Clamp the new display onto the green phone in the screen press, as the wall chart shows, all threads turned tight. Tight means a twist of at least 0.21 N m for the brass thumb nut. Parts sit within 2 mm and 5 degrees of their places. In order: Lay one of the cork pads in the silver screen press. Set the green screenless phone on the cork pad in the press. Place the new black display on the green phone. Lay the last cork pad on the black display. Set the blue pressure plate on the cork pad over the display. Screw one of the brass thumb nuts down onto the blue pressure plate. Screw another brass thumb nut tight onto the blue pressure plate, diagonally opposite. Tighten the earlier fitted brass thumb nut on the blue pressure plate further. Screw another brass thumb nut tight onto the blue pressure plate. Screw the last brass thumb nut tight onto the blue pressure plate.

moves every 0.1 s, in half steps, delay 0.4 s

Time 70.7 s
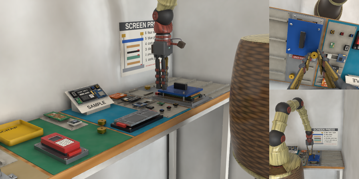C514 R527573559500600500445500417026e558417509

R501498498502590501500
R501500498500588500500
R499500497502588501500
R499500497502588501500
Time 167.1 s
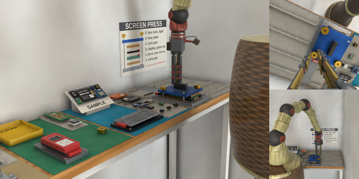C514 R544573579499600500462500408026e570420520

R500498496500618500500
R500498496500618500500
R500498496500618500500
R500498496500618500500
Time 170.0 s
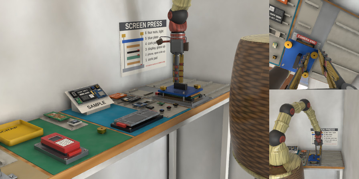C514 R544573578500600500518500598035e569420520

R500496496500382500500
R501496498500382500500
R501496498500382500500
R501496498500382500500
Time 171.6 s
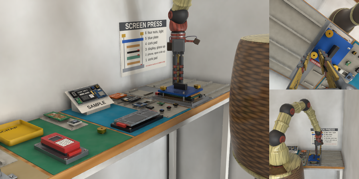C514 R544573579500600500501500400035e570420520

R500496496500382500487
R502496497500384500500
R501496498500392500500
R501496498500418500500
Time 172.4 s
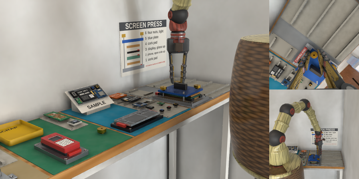C514 R544573579500600500600500505027e570420520

R502498497500616500500
R502498497500616500500
R502498497500616500500
R500498496500616500500
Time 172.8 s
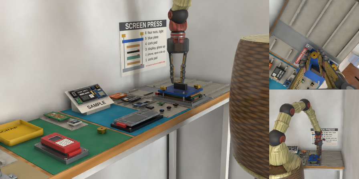C514 R544573579500600500598500483026e569420520

R500498496500616500500
R500498496500616500500
R500498496500616500500
R502498497500616500500
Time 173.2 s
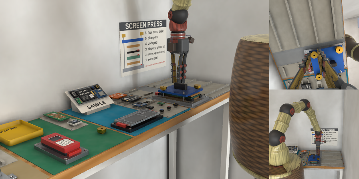C514 R544573579500600500555500416026e570420520

R502498497500616500500
R500498496500616500500
R500498496500616500500
R500498496500618500500
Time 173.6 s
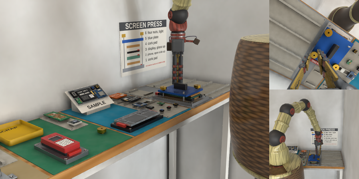C514 R544573579500600500477500403026e569420520

R500498496500618500500
R500498496500616500500
R500498496500616500500
R500498496500616500500
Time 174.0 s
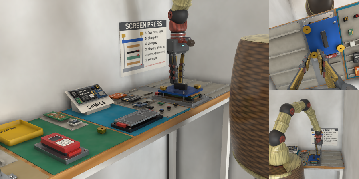C514 R544573579500600500413500451026e569420520

R500498496500616500500
R500498496500616500500
R500498496500616500500
R500498496500616500500
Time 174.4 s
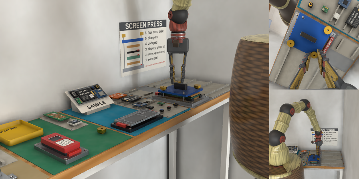C514 R544573579500600500405500530026e570420520

R500498496500616500500
R500498496500616500500
R500498496500616500500
R500498496500616500500
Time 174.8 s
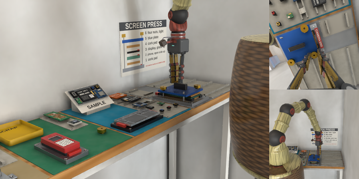C514 R544573579500600500457500590026e570420520

R500498496500614500510
R500498496500594500509
R500498496500570500500
R500498496500538500500
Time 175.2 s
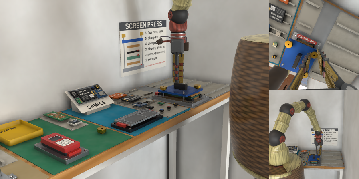C514 R544573579500600500536500593026e570420520

R500498496500516500500
hold
R500494500
R500496500500498500500
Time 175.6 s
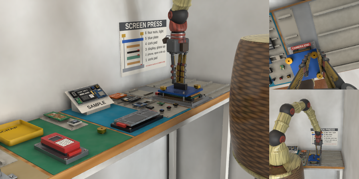C514 R544573578500600500583500556028e569420520

R501496498
hold
hold
hold
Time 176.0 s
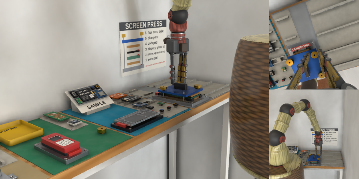C514 R544573578500600500584500554035e569420520

R501496498500454500500
R501496498500408500500
R499496497500384500500
R500496496500382500500
R500496496500382500500
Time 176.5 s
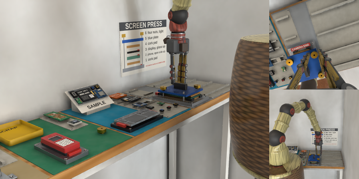C514 R544573578500600500583500556035e569420520

R502496497502382501500
R501496498500382500500
R501496498500382500500
R501496498500382500500
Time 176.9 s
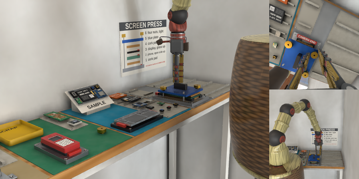C514 R544573578500600500517500598035e569420520

R502496497500382500500
R502496497500382500500
R499496497500382500500
R499496497500382500500
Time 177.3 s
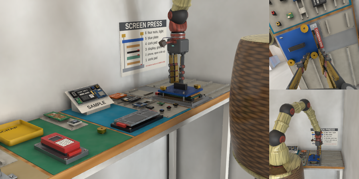C514 R544573579500600500439500579035e569420520

R499496497500382500500
R501496498500382500500
R501496498500382500500
R501496498500382500500
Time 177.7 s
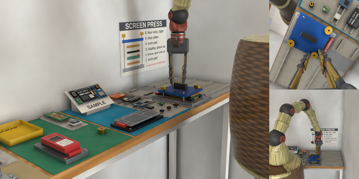C514 R544573579500600500400500508035e570420520

R499496497500382500500
R499496497500382500500
R499496497500382500500
R501498498500382500500
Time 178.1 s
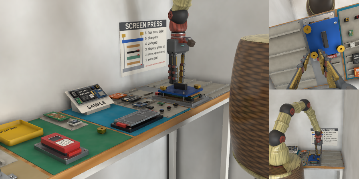C514 R544573579500600500427500432035e570420520

R501496498502382501500
R500496496502382501500
R500496496500384500500
R500496496500382500500
